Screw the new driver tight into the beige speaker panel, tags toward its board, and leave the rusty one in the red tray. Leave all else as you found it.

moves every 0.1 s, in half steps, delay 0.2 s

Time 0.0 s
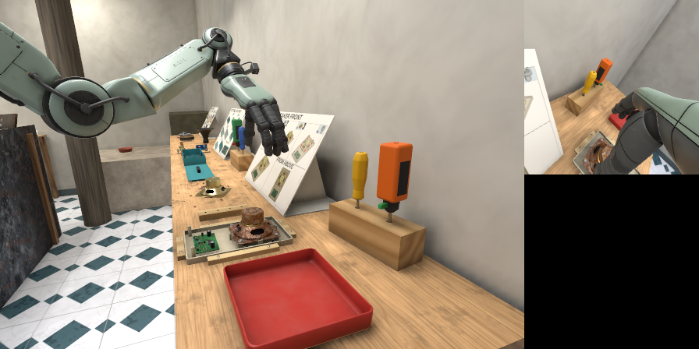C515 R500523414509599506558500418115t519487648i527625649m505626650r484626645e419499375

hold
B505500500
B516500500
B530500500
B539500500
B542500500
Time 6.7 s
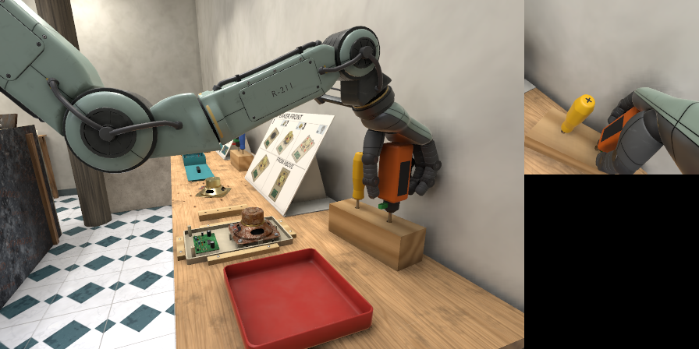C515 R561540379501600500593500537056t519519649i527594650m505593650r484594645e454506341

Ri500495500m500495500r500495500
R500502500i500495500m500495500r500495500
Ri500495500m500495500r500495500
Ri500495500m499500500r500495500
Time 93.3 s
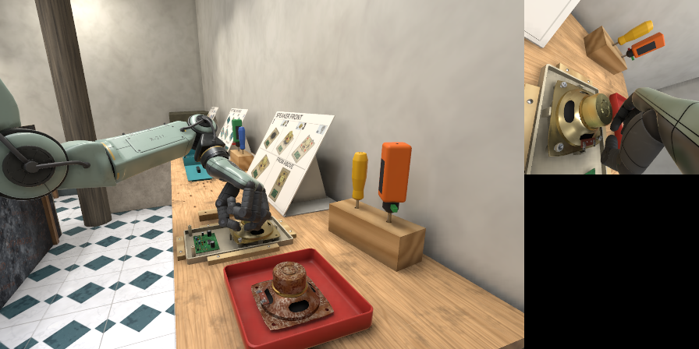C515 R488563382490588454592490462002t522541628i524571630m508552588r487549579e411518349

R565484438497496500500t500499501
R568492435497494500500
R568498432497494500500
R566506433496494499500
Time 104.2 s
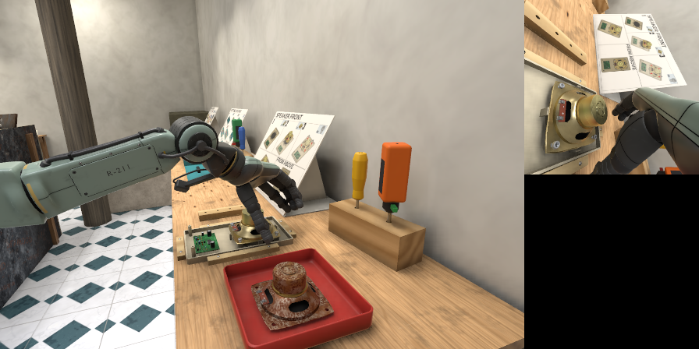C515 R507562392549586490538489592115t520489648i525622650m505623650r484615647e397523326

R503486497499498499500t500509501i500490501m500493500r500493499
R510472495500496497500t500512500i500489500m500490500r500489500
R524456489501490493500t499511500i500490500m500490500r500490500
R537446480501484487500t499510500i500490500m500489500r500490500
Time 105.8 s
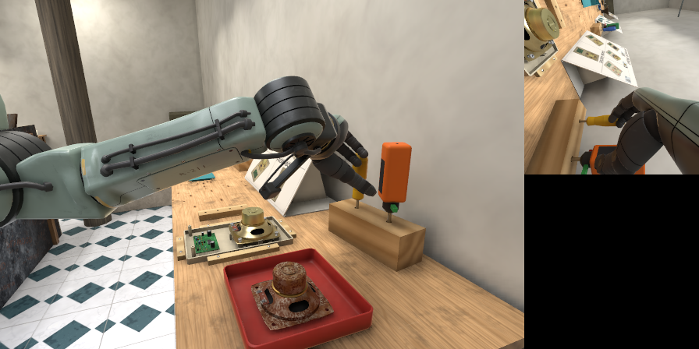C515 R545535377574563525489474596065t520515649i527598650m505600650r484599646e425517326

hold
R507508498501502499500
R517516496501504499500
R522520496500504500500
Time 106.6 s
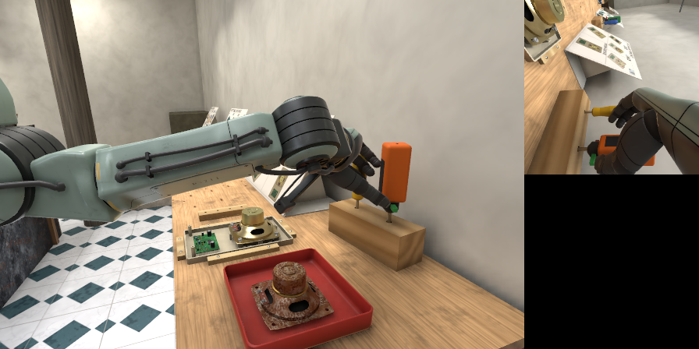C515 R552541375575562523493473596065t520514649i527598650m505599650r484599646e430515326

R518516498
R511508499
hold
hold
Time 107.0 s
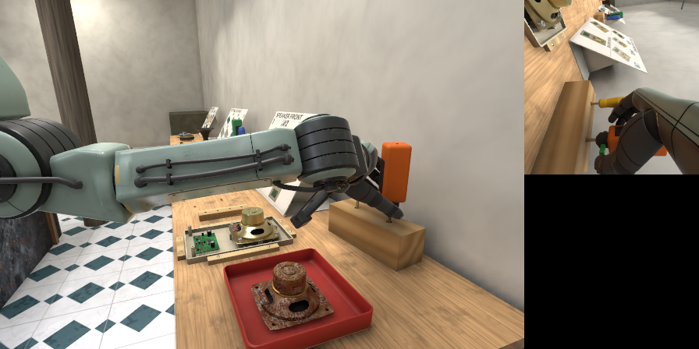C515 R557545375575562523493474596065t520514649i527598650m505599650r484599646e434514326

Rt500502500i500498500m500498500r500498500
Rt500505500i500495500m500495500r500495500
Rt500508500m500492500
Rt500504500i500495500m500495500r500495500
Rt500504500i500495500m500499500r499500500
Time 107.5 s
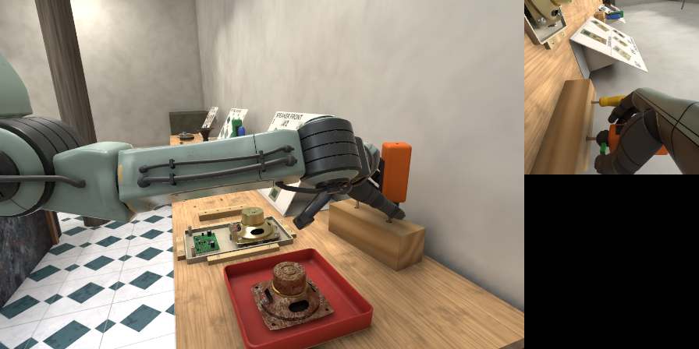C515 R557545375575562523493474596062t520516649i527596650m505597650r484597646e434513326

Rt500499500i500499500r499500500
Rt500504500i500498500m500498500r500499500
Rt500509498i500496499m500497499
Rt501513498i500494499m500496499
Rt501511498r500498499
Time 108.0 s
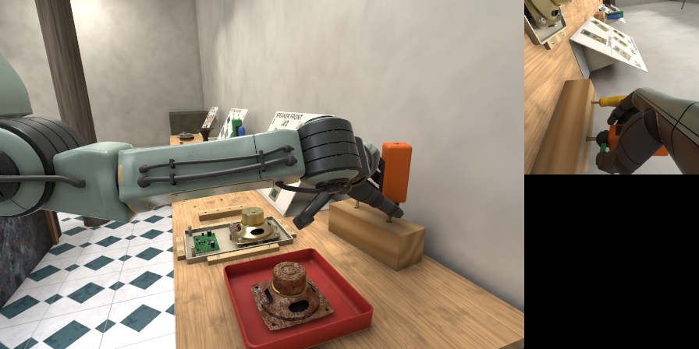C515 R557545375575562523493474596053t520520649i527591650m505593650r483595646e434513326

Rt501510499i500493499m500494499r500497499
R500500497t500506499i500493499m500494499r500498500
Rt500506499i500493499
Rm500495500
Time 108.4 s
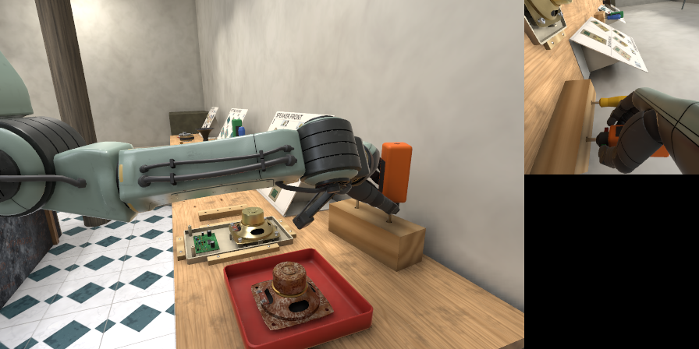C515 R557545375575562523492474596041t520530647i527588649m505590649r484593645e434513326

Rt500507499r500498500
Ri499493499m500495499
R501500496500502500500m500494499
Rt501508499
hold
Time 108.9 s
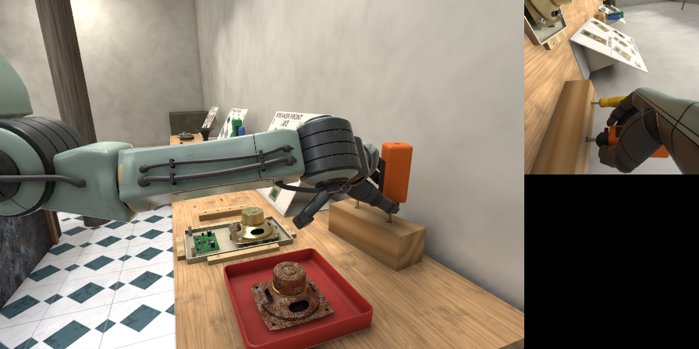C515 R557545375575562523492474596039t520530648i527587649m505589650r484592645e434513326

hold
Rt501506499i500495500m500496500
Rt500502500i500498500m500499500r500499500
Rt500499500i500501500m500500499r500501500
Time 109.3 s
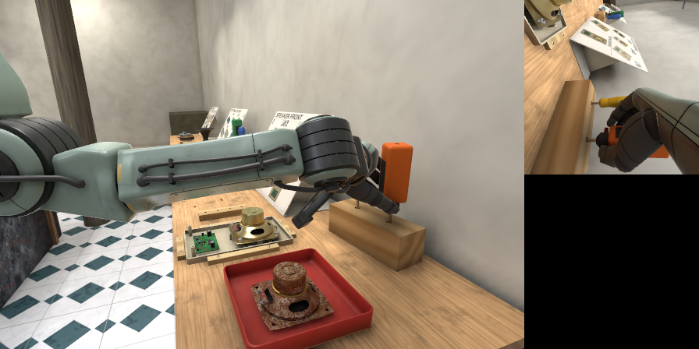C515 R557545375575562522493474596039t520530648i527587649m505589650r484592646e434513326

R503502497m500501500
Rt500499500r500501500
Rt500499500i500501500m500501500r500501500
Rt500497500i500503500m500502500r500503500
Rt500491500i500507499m500506499r500507500
Rt500490501i500509500m500508500r500507500
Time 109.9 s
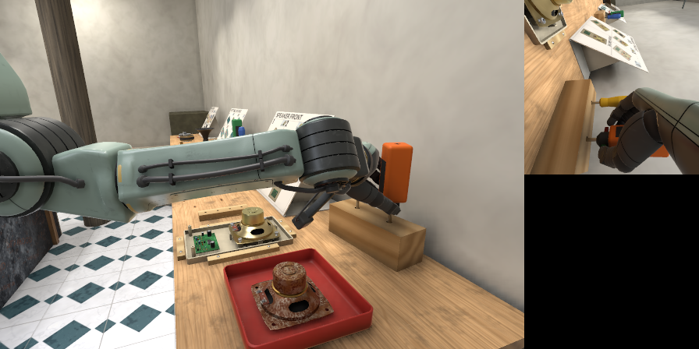C515 R557545375575562522493474596044t520528648i527590650m505592650r484594646e434513326

Rt500491500i500505500m500505500r500503500
Rt500495500i500500501m501500500
Ri500498500m500497500r500498500
Rr500497500
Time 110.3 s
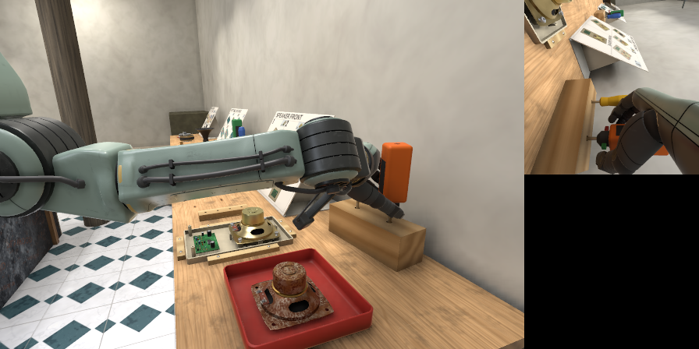C515 R558545375575562522493474596062t520518649i527598650m505599650r484601646e434513326

Rm500499500r500497500
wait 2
R490492502
R479482502t500502500i500498500m500498500r500498500
R469472504t500503500m500499500r500497500
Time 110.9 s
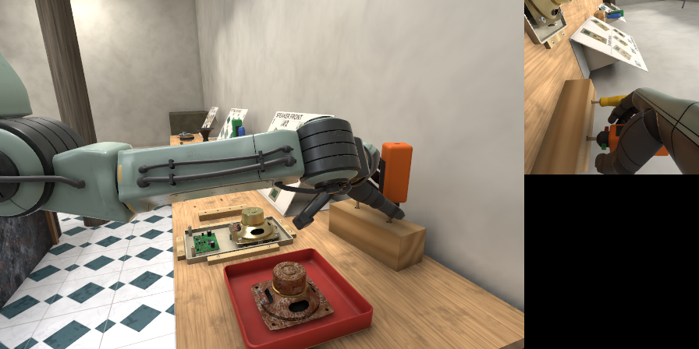C515 R557545375575562522493474596061t520516648i527596650m505596650r484597646e433514326

R463466504t500507500i500496500m500498500
R469468504499500501500t499500500i500499500
R479470505499500504500t500499500
R482462511496500513500
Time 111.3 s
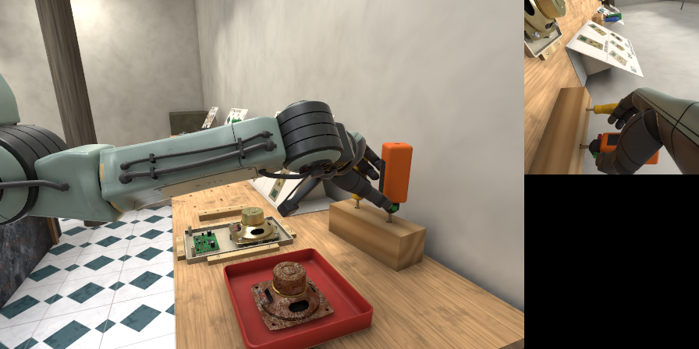C515 R551540376575562522493474596056t520519648i527594650m505595650r484595646e428516326

R478450515492500520500
R480442517489500527500
R482442514487502532500
R493442510487504532500
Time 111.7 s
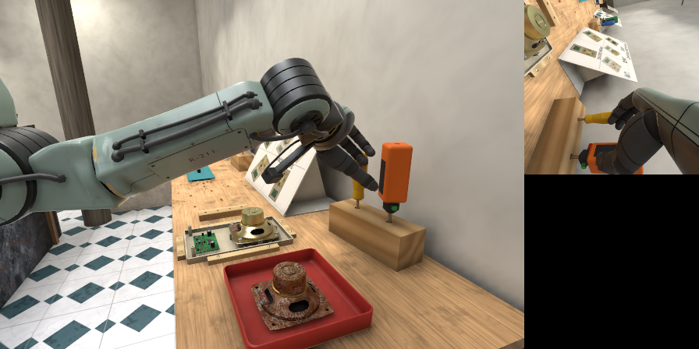C515 R545530378568571519496478597056t520519648i527593650m505594650r484594646e430515328

R500442508484504532500
R511442502484506532500
R520446499486508530500
R527460497486508528500
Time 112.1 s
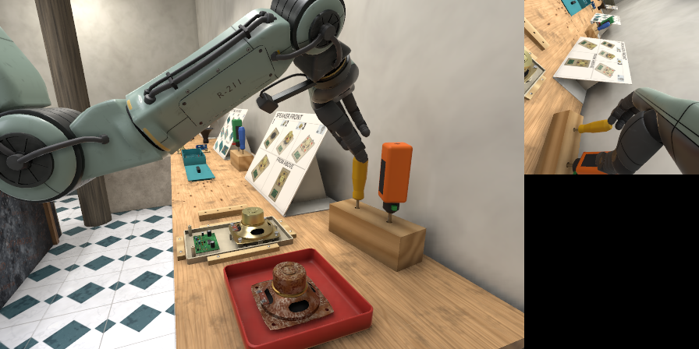C515 R543519380552585510502487599056t520519648i527593650m505594650r484594646e441510331

R531476496490508523500
R525494496495506514500
R517508496497504506500
R508510497
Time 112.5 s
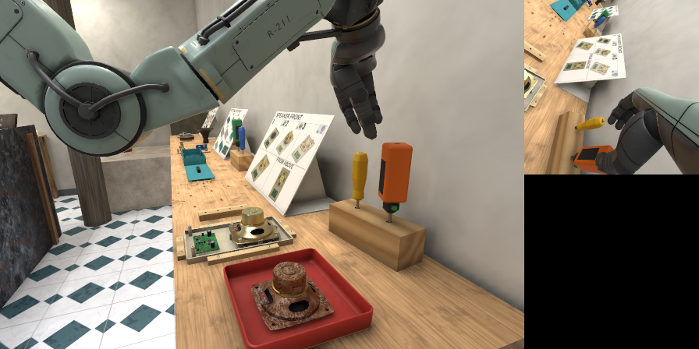C515 R547511379533594498510498599056t520519648i527593650m505594650r484594646e457498335

R503502500
hold
hold
R507510498499500504500
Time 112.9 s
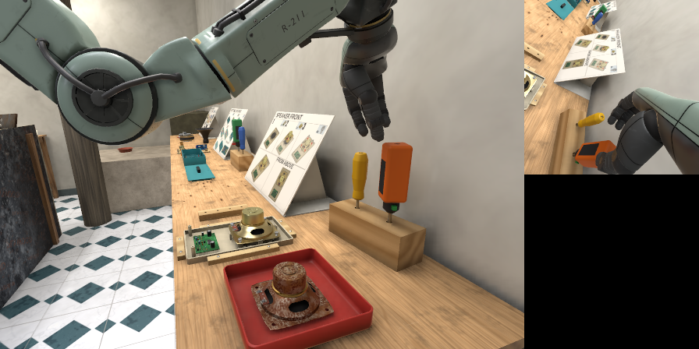C515 R550512378531595497512500599056t520519648i527593650m505594650r484594646e459496335

R514520497500500508500
R521532495502502513500
R527544495504502517500
R528546496502502518500
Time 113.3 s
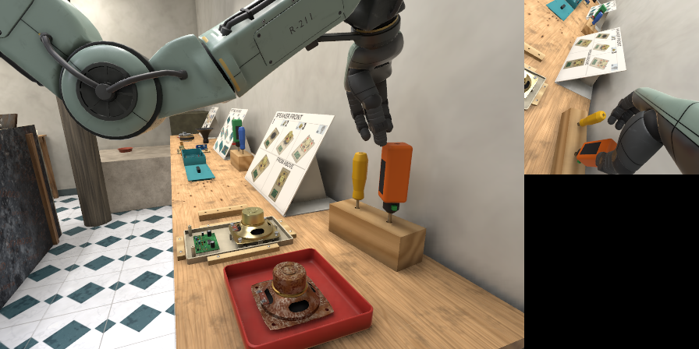C515 R552515378526596497512500599056t520519648i527593650m505594650r484594646e460495335

R525548496502502518500
R521550498504502517500
R518550498502502515500
R515550498501502514500
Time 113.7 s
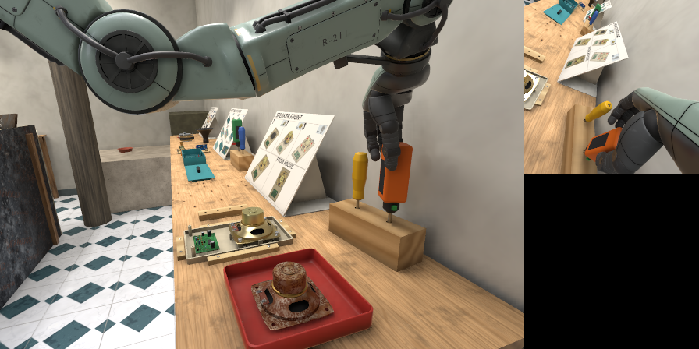C515 R557526377512599498514500599056t520519648i527593650m505594650r484594646e467488335

R511550499502500513500
R507542501503500508500
R501528501
R499514501
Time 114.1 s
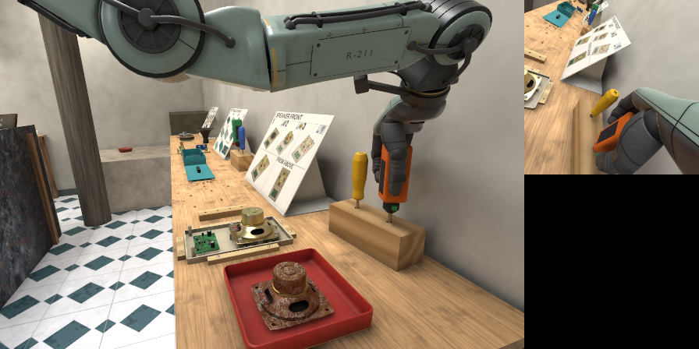C515 R559538377500600500514500599056t520519648i527593650m505594650r484594646e474479334

hold
R500502500
Rt500501500i500499500m500498500r500498500
Rt500500501i500495500m500495500r500495500
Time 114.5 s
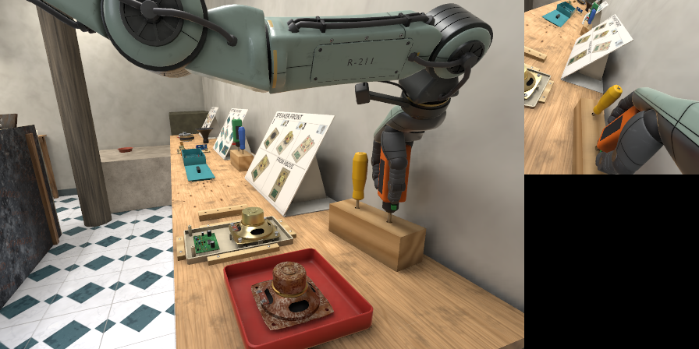C515 R559540377500600500514500599056t520519648i527593650m505594650r484594646e475478334

Rm500495500r500495500
Ri500495500m500495500r500494500
Rt500500499i500496500m500495500r500494500
Rt500500499i500496500m500495500r500494500
Ri500496500m500495500r500494500
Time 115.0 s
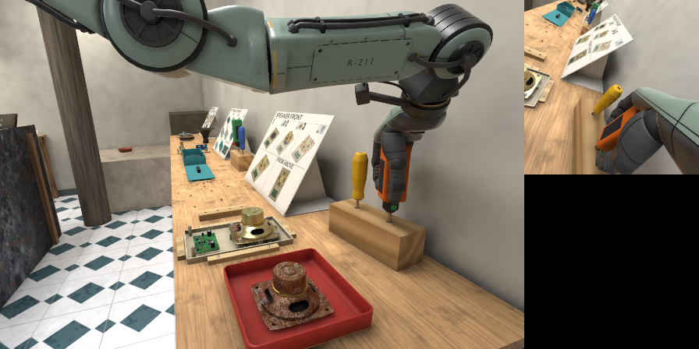C515 R559540377500600500514500599051t520518649i527588650m505589650r484589646e475478334

Ri500496500m500499500r500494500
Ri500496500m500501500r500494500
Rt500508499m500497499r500498500
Rt501524496i500489497m500492497
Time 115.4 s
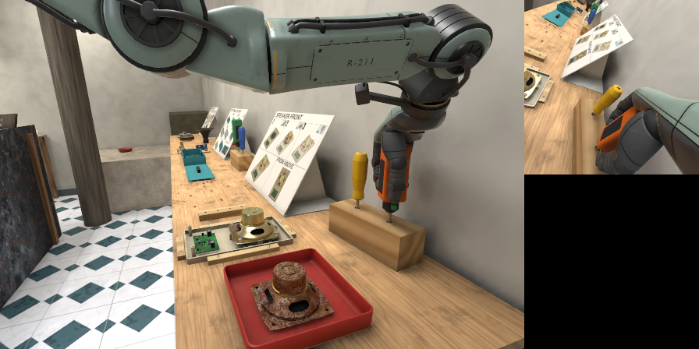C515 R559540377500600500514500599047t520518648i527584650m505585650r484580646e475478334

Rt503538491i500481494m500488496
Rt503535490i499477493m500487496
Rt503536489i499475492m501484496
Rm501483495r500497500
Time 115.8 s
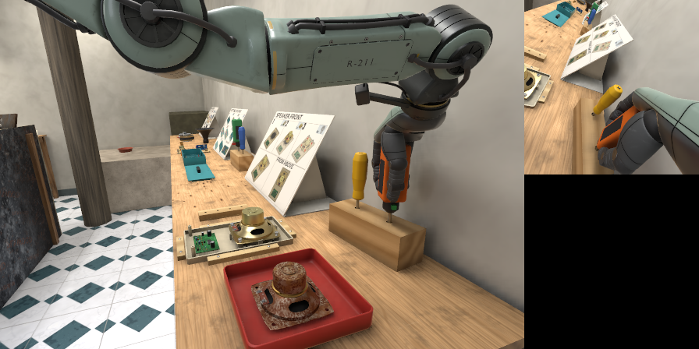C515 R559540377500600500514500599036t520527648i527582650m505584649r484579646e475478334

hold
Rt503536488i500475492
R500500500
R500488500
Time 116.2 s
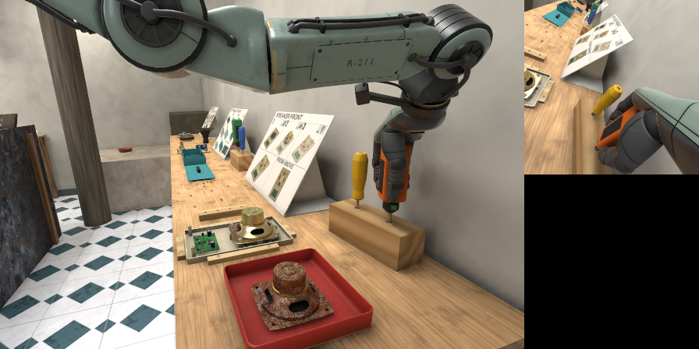C515 R559540377500600500514500599036t520527648i527582650m505583650r484577646e475478334

R500474500499504501500
R501454501500514500500
R500442500500524500500
R500444500500530500500
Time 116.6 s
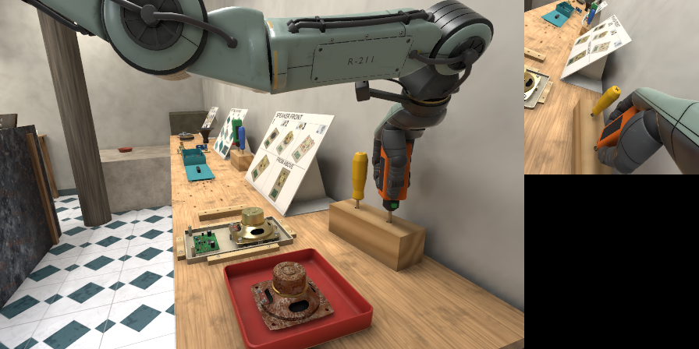C515 R560537377500600500517500599036t520527648i528582650m505583650r484576646e473480334

R501456501500534500500
R501466501500536500500
R501472501500534500500
R497474503500526500500
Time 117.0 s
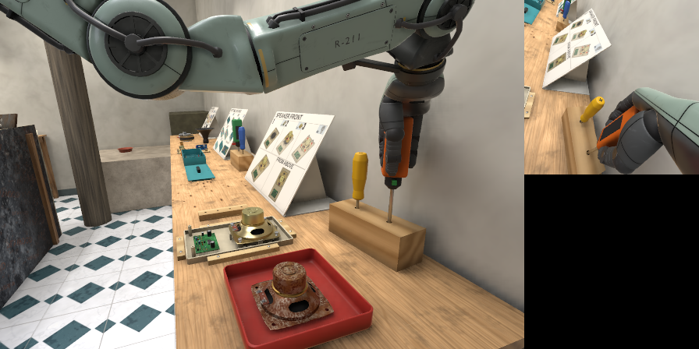C515 R560527377500600500537500593036t520527648i528582650m505583650r484576646e470485334

R489472503500520500500
R473474505497524500500
R458476508497530500500
R445482510500534500500
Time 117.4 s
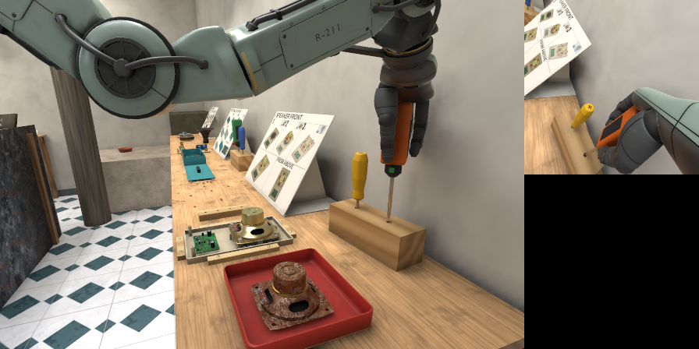C515 R558521378500600501558500581036t520527648i528582650m505583650r484576646e463492336

R443488513500536500500
R441494514499536501500
R440500515499536501500
R438504517499536501500
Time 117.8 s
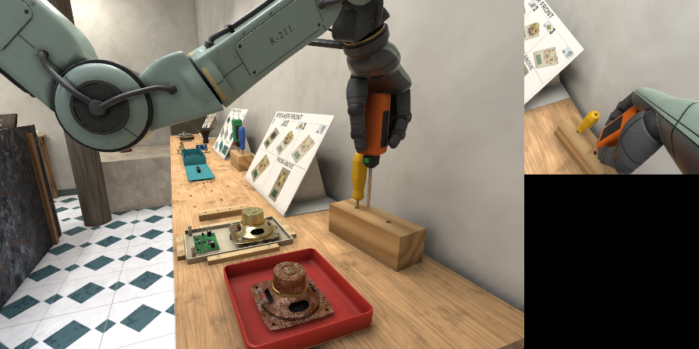C515 R548518380501600500575499566036t520527648i528581650m505583650r484576646e454500338

R438506517499534501500
R439508520499534501500
R439510520499536501500
R437514521499536501500
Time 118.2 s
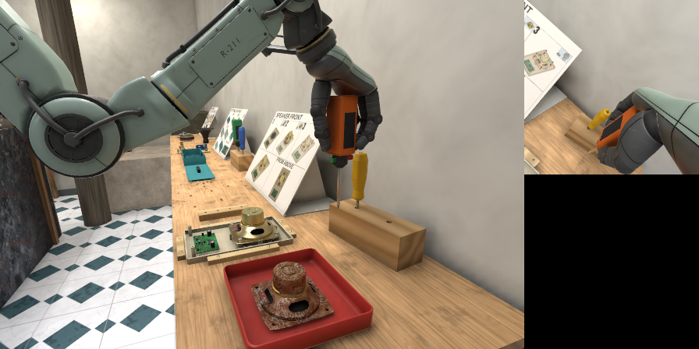C515 R533519384500600500592500539036t520527648i528581650m505583650r484576646e438509342

R439516523500536500500
R437520524499534501500
R437526524499534501500
R443534524499534501500
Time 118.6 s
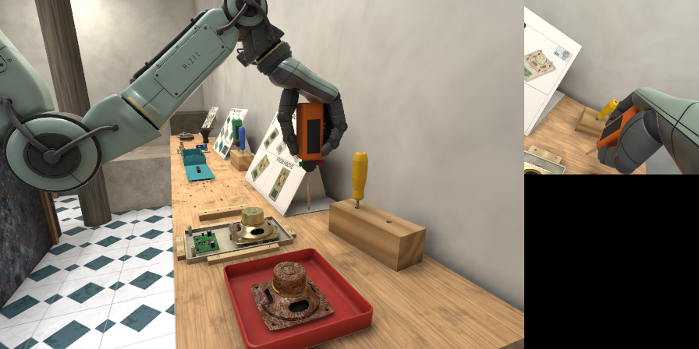C515 R521522388501600501599499516036t520527648i528581650m505583650r484576646e430513344

R450540522499530501500
R468538514499518501500
R485530505499508501500
R497514500
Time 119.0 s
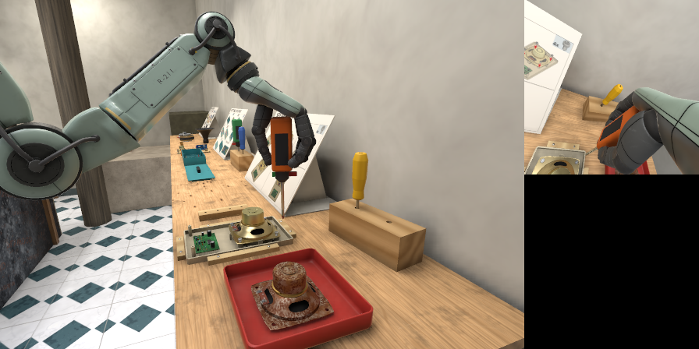C515 R509529393500600501600500490036t520527648i528581650m505583650r484576646e420516346

R500504500
hold
hold
R497506500
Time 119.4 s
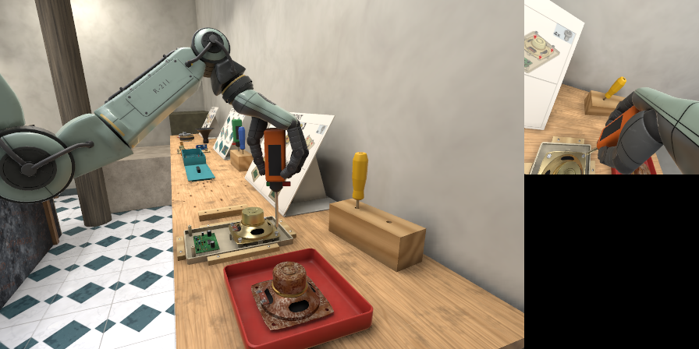C515 R507533393500600500599500486036t520527648i528581650m505583650r484576646e418517345

R496514502
R497520500
R500520500
R500520500
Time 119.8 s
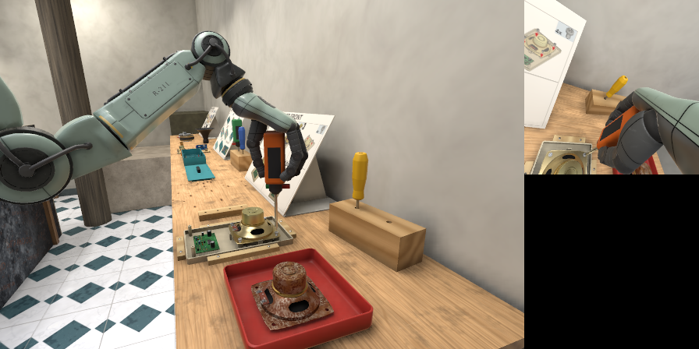C515 R507535394500600500599500487036t520527648i528581650m505583650r484576646e417517345

R499526499
R499528499
Rt504538487i499477492m500486495
hold
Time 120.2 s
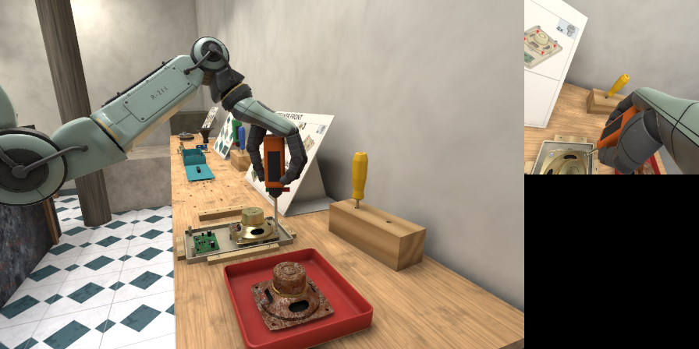C515 R507537394501600500599499487035t520527648i528581650m505583650r484576646e416517344

hold
hold
hold
hold
